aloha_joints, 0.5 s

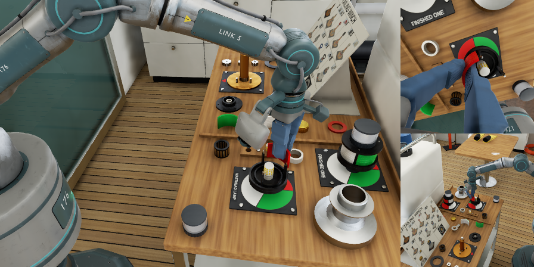R joints 9 53 61 -1 66 -134, 728 -113 107, -2 -1 -100, -82 -58 2, 7. Torso joints 182. Camera 473 -624 634, 10 76 -64, 98 -19 -7
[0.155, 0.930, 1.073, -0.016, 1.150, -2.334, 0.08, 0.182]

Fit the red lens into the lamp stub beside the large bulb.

[0.159, 0.927, 1.109, -0.016, 1.118, -2.346, 0.00, 0.182]
